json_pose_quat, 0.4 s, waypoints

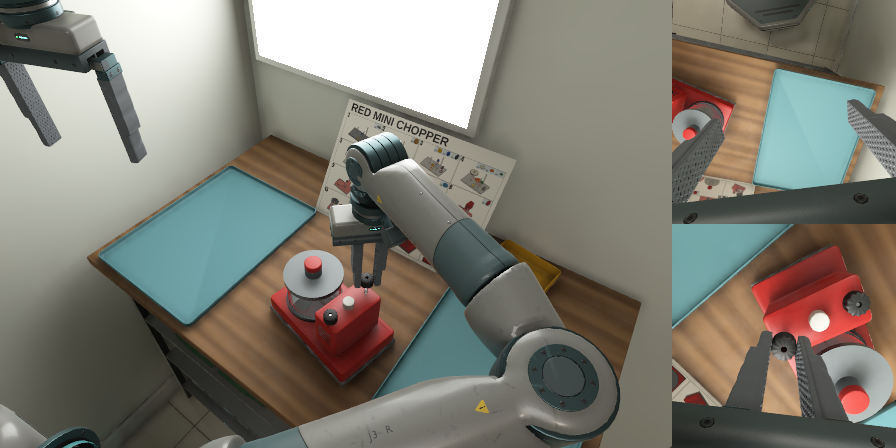R 531 -377 177, 0 0 -100, -39 92 0, 25. L 435 0 461, 0 0 -100, 0 100 0, 128. Camera 48 -456 803, 68 19 -71, 27 -96 0
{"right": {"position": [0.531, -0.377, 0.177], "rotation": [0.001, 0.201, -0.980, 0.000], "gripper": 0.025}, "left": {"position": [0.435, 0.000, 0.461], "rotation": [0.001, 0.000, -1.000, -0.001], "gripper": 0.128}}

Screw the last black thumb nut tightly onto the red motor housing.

{"right": {"position": [0.531, -0.378, 0.149], "rotation": [-0.001, 0.201, -0.980, 0.000], "gripper": 0.014}, "left": {"rotation": [0.001, 0.000, -1.000, 0.000]}}
